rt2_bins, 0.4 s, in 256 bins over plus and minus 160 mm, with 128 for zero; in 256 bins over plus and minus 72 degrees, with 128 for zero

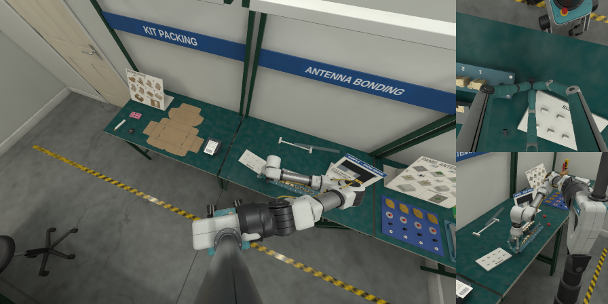R 300 -323 39, 0 0 -100, 76 65 0, 3, tips 0 -9 199, 7 4 199, -6 3 198. Base. Camera 36 -20 1160, 41 -6 -91, -16 -99 -1

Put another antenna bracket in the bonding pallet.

0 133 116 138 128 128 111 255 128 128 128 128 128 128 128 128 128 128 128 128
